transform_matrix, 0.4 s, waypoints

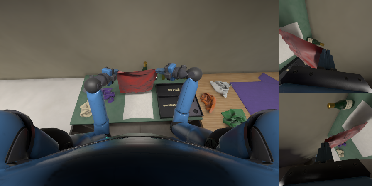R 542 -126 475, 56 68 -46, -30 -36 -89, 2. L 535 156 475, 84 -29 -47, 44 -16 88, 2. Base. Head 0 60. Camera 97 0 945, 50 0 -87, 0 -100 0
right matrix: 0.770 -0.296 0.565 0.542 -0.638 -0.356 0.683 -0.126 -0.001 -0.886 -0.463 0.475; gripper: 0.002
left matrix: 0.328 0.440 0.836 0.535 0.945 -0.159 -0.287 0.156 0.006 0.884 -0.468 0.475; gripper: 0.002
base: 0.000 0.000 0.000
head: -0.002 1.049

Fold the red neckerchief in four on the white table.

right matrix: 0.771 -0.295 0.565 0.542 -0.637 -0.356 0.683 -0.126 0.000 -0.887 -0.463 0.475; gripper: 0.000
left matrix: 0.333 0.442 0.833 0.535 0.943 -0.154 -0.295 0.156 -0.002 0.884 -0.468 0.476; gripper: 0.000
base: -0.002 0.003 0.000
head: -0.003 1.048
